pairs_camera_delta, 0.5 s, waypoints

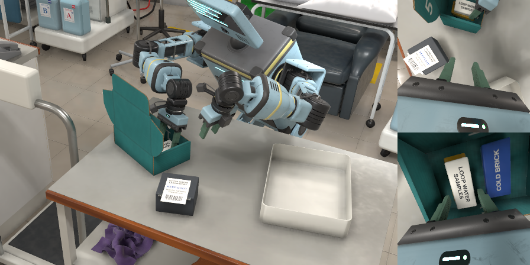R -113 34 1878, -22 89 39, -65 -43 62, 63. L 32 -2 1646, -29 61 74, 75 -33 57, 40. Base. Camera 1114, 5 -83 -55

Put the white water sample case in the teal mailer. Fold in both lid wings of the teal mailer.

R: position x=+3 y=-57 z=-37 grip=+3 | L: position x=+1 y=+0 z=+0 | base forward=+0 left=+0 turn_left=+0.0
